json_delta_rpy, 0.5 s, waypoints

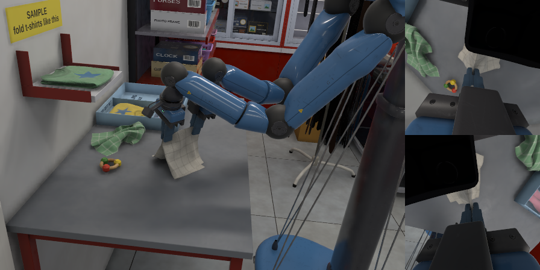R 541 58 939, 22 -13 -97, 65 -72 24, 6. L 623 132 941, 11 -23 -97, -65 72 -24, 4. Base. Camera 457 1141 1443, 5 -90 -43, -99 -8 7

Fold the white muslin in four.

{"right": {"grip": 0.06}, "left": {"grip": 0.07}, "base": {"forward": 0.1, "left": -0.1, "turn_left": 0.0}}
